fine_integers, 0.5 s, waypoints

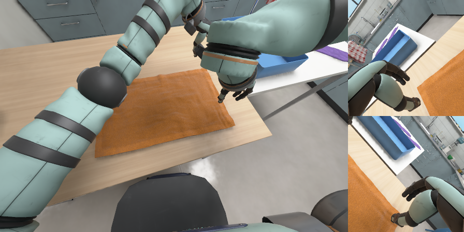R 415 -200 110, 0 0 -100, 24 -97 0, 40, tips 13 13 105, 18 65 105, 3 66 105. L 615 -159 114, 0 0 -100, -24 97 0, 40, tips 13 -13 104, 17 -66 105, 3 -66 105. Base. Head -6 46. Camera 229 -9 393, 44 -7 -90, -9 -100 3
41470,-20017,10951,-31159,-3755,-55,3981,1309,1302,10474,1762,6520,10547,315,6565,10487,61476,-15947,11407,-3776,31176,-3,3968,1261,-1343,10429,1746,-6560,10504,346,-6582,10500,0,0,0,-997,7977

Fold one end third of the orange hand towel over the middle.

40162,-21473,5232,-31326,-2378,90,3970,1296,1265,10425,1765,6578,10528,401,6622,10528,60428,-18500,5631,-2368,31356,21,3995,1254,-1266,10431,1711,-6639,10501,349,-6587,10496,7,-4,-2,-984,7953
